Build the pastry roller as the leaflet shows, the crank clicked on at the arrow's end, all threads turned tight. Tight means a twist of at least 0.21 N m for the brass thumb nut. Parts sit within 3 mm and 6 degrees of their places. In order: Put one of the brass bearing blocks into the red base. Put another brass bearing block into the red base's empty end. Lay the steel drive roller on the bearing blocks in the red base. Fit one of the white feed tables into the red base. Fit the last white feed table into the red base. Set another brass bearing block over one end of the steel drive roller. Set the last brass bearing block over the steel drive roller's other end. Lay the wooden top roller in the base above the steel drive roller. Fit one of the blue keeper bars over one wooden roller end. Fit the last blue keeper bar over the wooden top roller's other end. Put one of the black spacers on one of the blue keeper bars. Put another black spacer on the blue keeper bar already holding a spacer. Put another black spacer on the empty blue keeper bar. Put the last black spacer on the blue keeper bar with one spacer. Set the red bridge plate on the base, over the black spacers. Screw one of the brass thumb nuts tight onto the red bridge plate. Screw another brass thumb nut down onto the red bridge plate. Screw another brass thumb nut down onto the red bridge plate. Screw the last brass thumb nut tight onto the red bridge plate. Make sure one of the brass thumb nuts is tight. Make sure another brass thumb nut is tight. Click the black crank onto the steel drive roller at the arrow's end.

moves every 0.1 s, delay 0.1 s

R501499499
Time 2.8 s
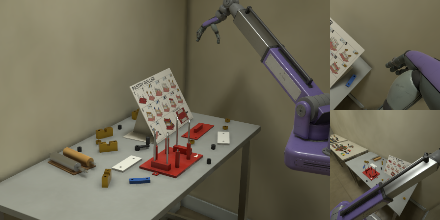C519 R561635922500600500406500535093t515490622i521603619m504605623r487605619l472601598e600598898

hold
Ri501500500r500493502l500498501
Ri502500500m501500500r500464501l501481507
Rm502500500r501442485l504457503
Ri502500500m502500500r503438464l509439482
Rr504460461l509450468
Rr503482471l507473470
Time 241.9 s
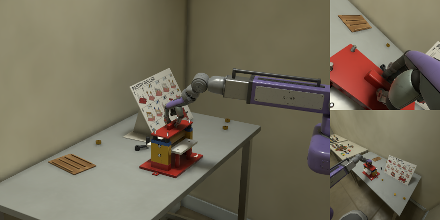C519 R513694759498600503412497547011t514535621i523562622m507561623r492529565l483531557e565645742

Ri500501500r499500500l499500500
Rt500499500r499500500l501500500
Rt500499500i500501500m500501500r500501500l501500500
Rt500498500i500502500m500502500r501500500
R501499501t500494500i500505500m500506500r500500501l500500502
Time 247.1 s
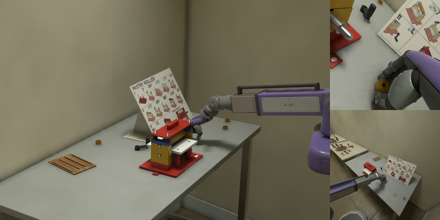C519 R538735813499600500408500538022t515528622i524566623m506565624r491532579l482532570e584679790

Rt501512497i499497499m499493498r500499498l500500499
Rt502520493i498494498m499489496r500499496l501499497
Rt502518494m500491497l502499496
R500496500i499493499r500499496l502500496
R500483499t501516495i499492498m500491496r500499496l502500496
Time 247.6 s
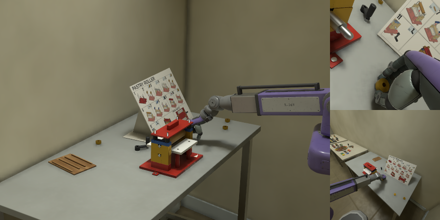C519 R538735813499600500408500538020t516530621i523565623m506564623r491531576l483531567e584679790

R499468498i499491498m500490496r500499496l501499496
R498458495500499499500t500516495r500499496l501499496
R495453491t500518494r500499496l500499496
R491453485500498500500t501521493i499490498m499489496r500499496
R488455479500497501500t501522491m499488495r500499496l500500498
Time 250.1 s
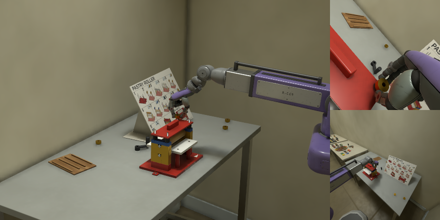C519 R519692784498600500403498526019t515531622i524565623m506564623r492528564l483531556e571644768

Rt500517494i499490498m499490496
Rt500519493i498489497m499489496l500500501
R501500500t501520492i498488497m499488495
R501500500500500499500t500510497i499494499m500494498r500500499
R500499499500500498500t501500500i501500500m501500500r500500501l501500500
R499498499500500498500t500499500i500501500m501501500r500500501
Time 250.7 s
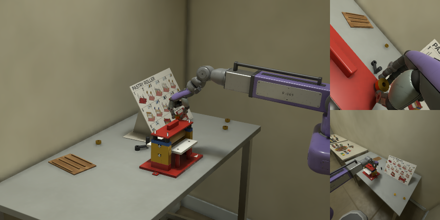C519 R519693783498600500403498526019t515530622i524566623m506564623r492528564l483531556e570644768

Ri500501500r500500499
R498499506t500500499i500501500m500501500r500500499
R496499516t501500500i500502500m500501500
R492499509t501499500i500503500m500503500
R489499484i500502500
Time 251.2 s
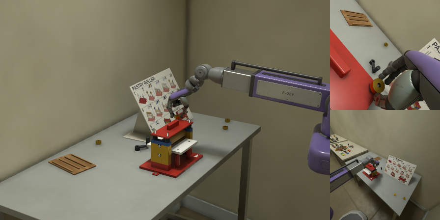C519 R518692787500600500403500526026t515525622i524567623m506566623r492528565l483531556e568644770

R496500468t501502499
R511500471t507507499
R521500496t505509498
R521499528t501502500m500501500r500500503l500499505
R508499539l499500509
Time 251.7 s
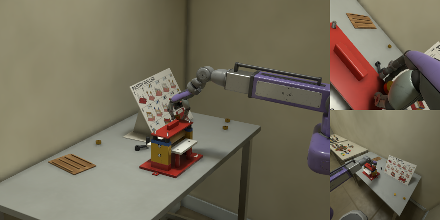C519 R520692779499600500403499526029t516527621i524569623m507574624r492528565l483531556e570644764

R491500528t499498501r500500503
R481499501i498494499r500500503
R481499474i499498500r499500503l500501505
R495499464i499500500r499501503l500501505
R511499470t508505499i500501500r499501503
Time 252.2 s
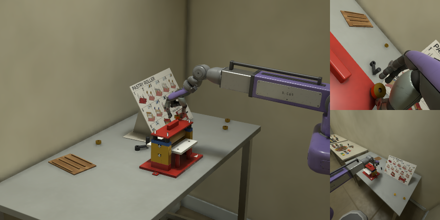C519 R516693783500600500403500526035t508518623i524569623m506569623r492528571l482531565e566644769

R521500496t506508499r500501502
R521499529t501502500r500501503l501501502
R508500540m500499500l501501502
R491500528m499492498r500501502
R481499500i499494500m500498499l500500502
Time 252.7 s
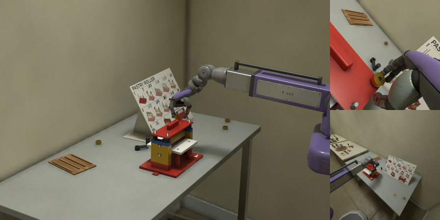C519 R521693788500600500403500526030t515526622i524572623m507570623r492530576l482532569e572644770

R481499474i500498500r500501501
R495499465
R511499471t507505499
R521500496t506507499i500501500
R522500528t501502499
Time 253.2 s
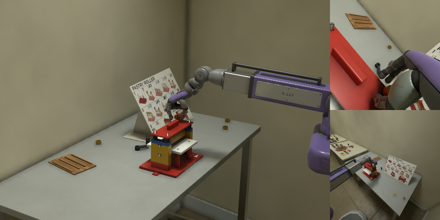C519 R519693778500600500403500526029t515525622i524569623m507569622r492531578l481532570e568644764

R508500539
R491500528t499500500m498492499
R481499501i498493500
R481499474i499498500m499500500
R494499465m500501500
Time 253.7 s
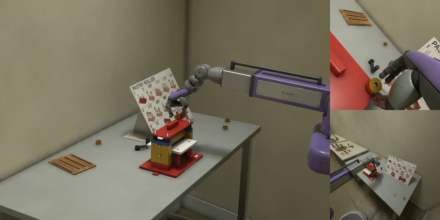C519 R517693787500600500403500526030t512524622i524569623m506569623r492531578l481532570e568644772

R511499471t507505500
R521499497t506507499
R522499528t502502500
R508500539t500501500l501501501
R491500528t499500500m499492498
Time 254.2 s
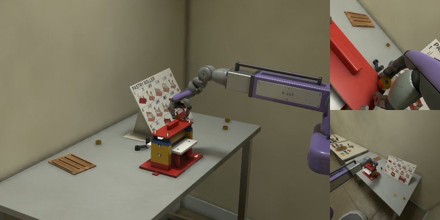C519 R522693784499600500403499526033t516526622i525575624m507574624r492531578l481532570e572644767

R481499501i499494499
R481499474m500499500
R495499465
R511499472t508505500
R521500497t506507499i500501500
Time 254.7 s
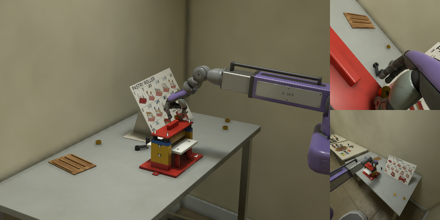C519 R516693779500600500403500526031t513523622i523569623m506569623r492531578l482532571e566644766

R522500528t501502500
R508500539
R491500528m499492498
R481499501i499493500
R481499474i500498500m500499500
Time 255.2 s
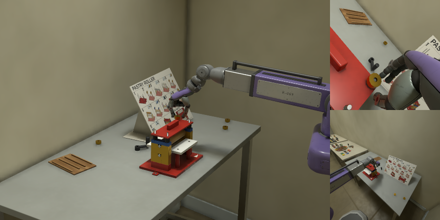C519 R519693789500600500403500526029t515526622i524571623m506569623r492531578l482532571e570644772

R494499465
R511499471m500501500
R521500497t506507499
R522499529t501502499
R508499539m500499500
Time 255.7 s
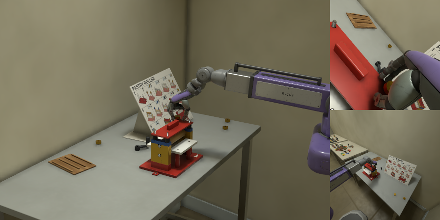C519 R521693780499600500403499526031t516526622i524569623m507575624r492531578l482532571e570644764

R491500527m499492499
R481500500i499494500m500497500
R481499474m500499500
R494499465i499500500
R511499471i500501500m500501500
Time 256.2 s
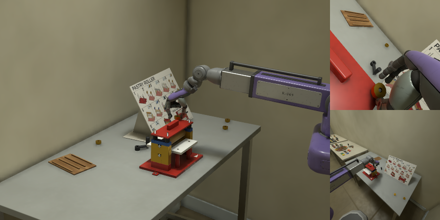C519 R516693783500600500403500526035t508518622i524569623m506569623r492531578l482532571e566644769

R521500497t506507500
R522499528t501502500
R508499539
R491500528m499492498
R481499501t500499500i498494499
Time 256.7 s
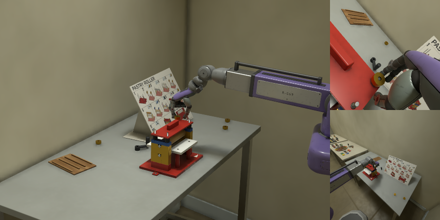C519 R521693788500600500403500526030t515526622i524573623m507571623r492531578l482532571e572644770

R481499474m500499500
R495499465i500499500
R511499470t507505500
R521499497t505507499
R521499529t501502500
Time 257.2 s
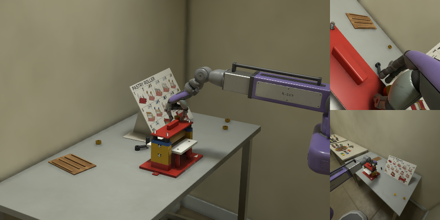C519 R519693777500600500403500526030t515524622i524569623m506569623r492531578l482532571e568644764

R510500533
R496501511t499500500m498492498
R490500492i498493499m499498499
R493499491i499495499
Ri500499500
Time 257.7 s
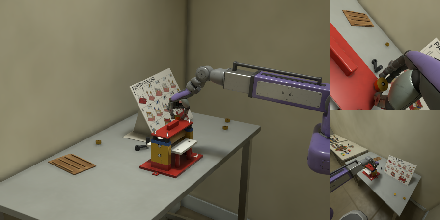C519 R519693783500600500403500526028t515526622i524569623m506569622r492531578l482532571e570645768

hold
R501499500i500501500
hold
hold
hold
R500499500
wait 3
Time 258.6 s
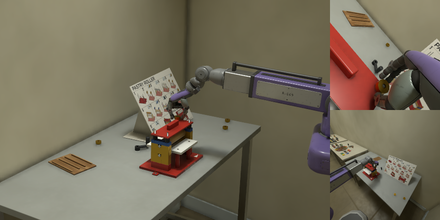C519 R519693783500600500403500526028t515526622i523569623m506569622r492531578l482532571e569644768

hold
R501499502
R498499511
R494499516
R491499497
R491499473
R504499467
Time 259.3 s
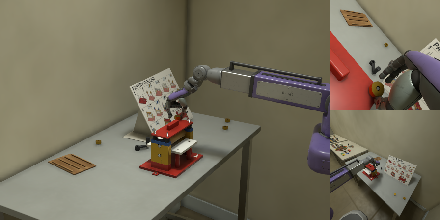C519 R516693785500600500403500526034t509520622i523569623m506569622r492531578l482532571e567644770

R517500480t507509499
R523500513
R516499538t501501500
R499500536
R484500516t499499500m500495499
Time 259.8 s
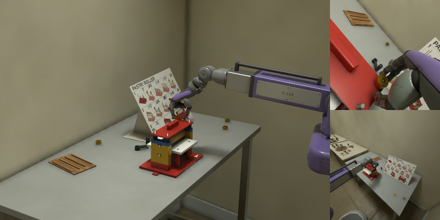C519 R522693786499600500403499526031t516527622i525574623m506572623r492531578l482532571e572644768

R480499486
R486499466
R503499466t504502500
R517499481t508508499
R522499514t503504500
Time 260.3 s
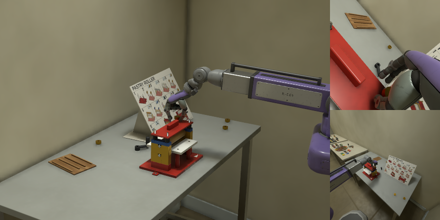C519 R517694778500600500403500526030t514524622i524569623m506569622r492531578l482532571e567645764

R517499537t500501500m500501500
R500500536m499495499
R485500516
R479499487
R486499467
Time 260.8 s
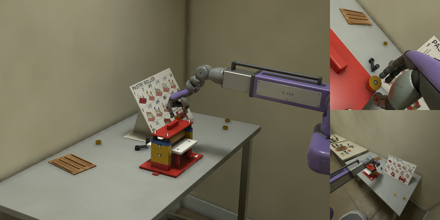C519 R518694788500600500403500526028t515526622i524570623m506569623r492531578l482532571e569645772

R503499466t504502500
R517499481t509508499
R522499514t503504499
R517499537t500501500
R500500536
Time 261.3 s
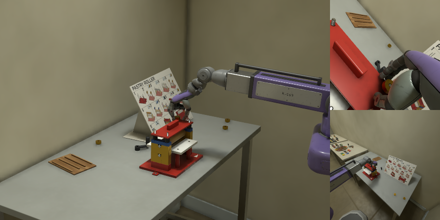C519 R521693781499600500403499526032t516526621i524570623m507576624r492531578l482532571e571645764

R485500516m499494499
R479499487m500499500
R486499467
R503499467
R517499480t510509499
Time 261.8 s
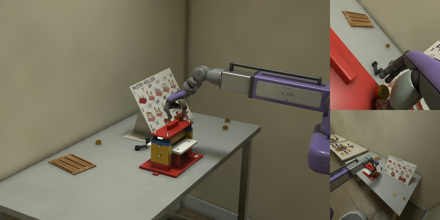C519 R516694780500600500403500526034t511520623i524569623m506569623r492531578l482532571e566645768

R523499513t503504499
R517499536t501501500
R503500525
R492500500t499499500m499493498
R490499489i499494500m500498500
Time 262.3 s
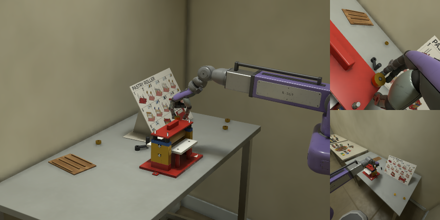C519 R521694785499600500403500526030t516526622i524573623m507570623r492531578l482532571e572645770

R495499494i500496500m499500500
Ri500499500m500501500
Ri500501500
hold
R501499500500503500500t500503500i500496500m500496500
R501499500500507500500t500506500i500495500m500493500
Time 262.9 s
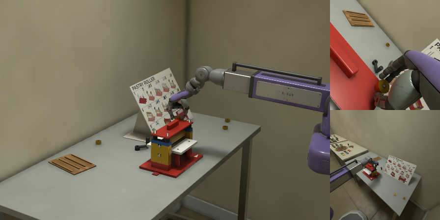C519 R519694783500600500404500526029t515525622i523569623m506570623r492531578l482532571e569645768

R501498500500510500500t500509500i500494500m500496500
R501498500500512500500t500501500i500494499m500495500
R501499500500515500500t501507498m500496498l500500499
R501499500500518500500t503521491i498489497m499488495r500499496l501499497
R501499500500526500500t505530486i498486496m499483492l502499496
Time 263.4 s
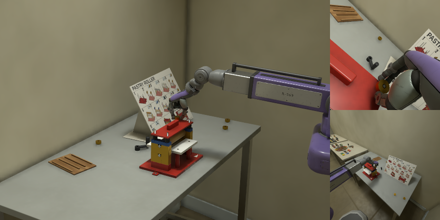C519 R519694783500600500411500546020t514529622i524563623m507566623r492531578l482532570e568644764

R501499500500539500500t505527488i498487496m499484493r500499496
R501499501500549500500t506528487i498487496m499483492r500499496l502500496
R501499501500553500500t508531485i496485495m499481491r500499496l501499496
R501499502501554500500t510534482i496483494m499479490r500499496l501499496
R501498502500553499500t511535481i496482494r500499496l501499496
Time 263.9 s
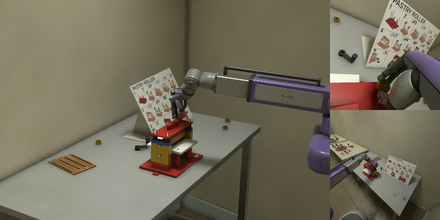C519 R518694783499600499467500594016t510532621i525562622m505565623r492530572l483531564e558645752

R502498502500554499500t512535480m500479489r500499496l501500496
R502498502500553500500t514535481r500499496
R503498502500547500500t516535481m500478489r500499496l500500498
R503498501500534499500t518535481r500500496l500500498
R502498501499520499500t521535480i494483493
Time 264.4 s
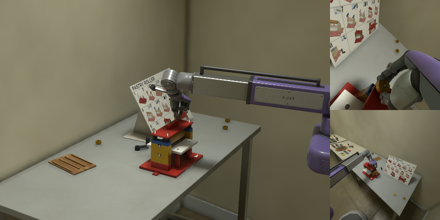C519 R519694783499600501551500586015t505533620i526560622m510565622r492528567l483530559e534644750

R501498501499509500500
R501498500499503500500t524534481i495483494r499500497
hold
Rt525535480l501501500
Rt518527488i498486496m496482492r500500499
Rt507510498i499495499m498494498l500500501
Rt499500500i499500500m500501500r500500501l500499501
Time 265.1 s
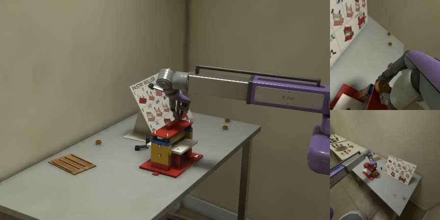C519 R519694784500600500560500580016t505532620i524562623m510565622r492528564l483531556e530644752

Rt500499500i499501500
Ri499501500
Rt502499500i500501500m500500499
Rt502497499i500502499m500502499r500500499
Rt505492500i500507499m499506499r500500503l500500502
Rt509489501i499512499m498510500r500501506l500501508
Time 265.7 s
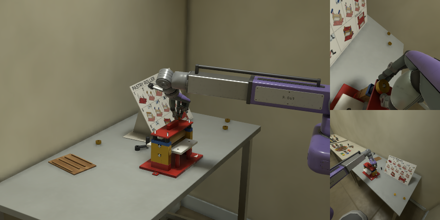C519 R518694783500600500561500579022t504529620i524565623m510568622r492528565l483530557e529644752

Rt508493502m497506501l500501507
R502497501t506498502i500504501m497502501
R505486505t503501501i501499501m498498501r499501503l500502507
R510475510500498500500t502499500i501499501m499499500r499501503
R519477520500496500500t501499500r499501503l500502506
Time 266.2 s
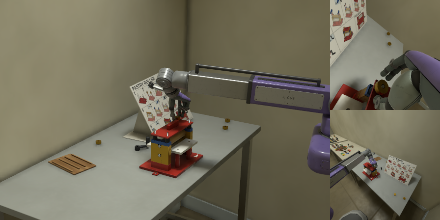C519 R519692784500600500561500579039t514521622i523575623m507575623r492530572l482531565e530642753

R527487529500494500500r500501503l500501502
R532500537500494500500r500501502l500501502
R535510539500493500500
R535516540500493500500r500500501
R535517540501493500500l501500501
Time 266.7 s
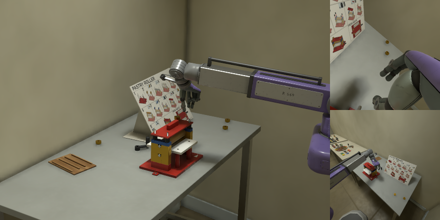C519 R532688799500600499553501585040t514520622i524575623m507575623r491531577l481532570e544639764

R535518541501493500500
R535519539501493500500
R534520539500493500500
R534521539500493500500
R534521539501493500500
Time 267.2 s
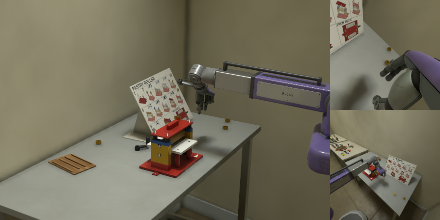C519 R550697819500600499541501591040t514520622i524575623m507575623r491531578l482532571e563648780

R534521538501493501500
R534522538501493501500
R534521538501493500500
R534522539501493500500
R534522539500493500500
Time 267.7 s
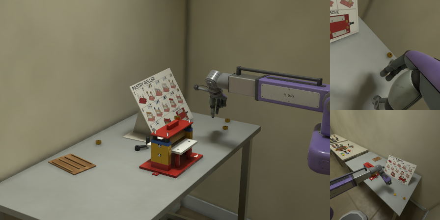C519 R567709839500600500529500596040t514520622i524575623m507575623r491531578l482532571e581657795

R533522539500493500500
R532520537501493500500
R529517533501494500500
R524513527501495500500
R514507515
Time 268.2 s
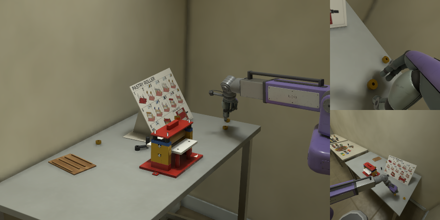C519 R584720858500600500517500598040t514520622i524575623m507575623r491531578l482532571e598666811

hold
hold
hold
R500499500500500500500
R499501500
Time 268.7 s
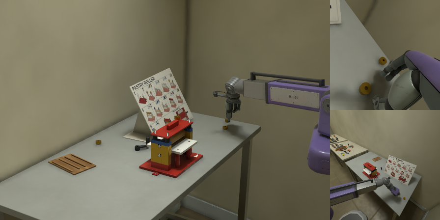C519 R587722862500600500515500599040t514520622i524575623m507575623r491531578l482532571e601668814

R495511500
R491521501
R491525501
R493522500
R497518500
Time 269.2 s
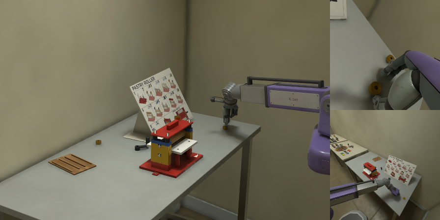C519 R584730863500600500515500599040t514520622i524575623m507575623r491531578l482532571e598674815

R499514500
R500508500
hold
Rt501500500
Rt501503500i500494500m500496500
Rt501505500i500493500m500495500
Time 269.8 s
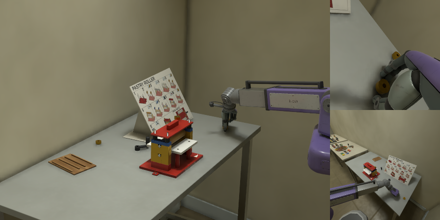C519 R583735863500600500515500599040t514520622i524575623m507575623r491531578l482532571e597679815

Ri500492500m500495500
R501500500t500505500i500492500m500495500
Rt500504500i500493499m500495500
Rt500504500i500493499m500495500
Rt500505500i500494499m500495500
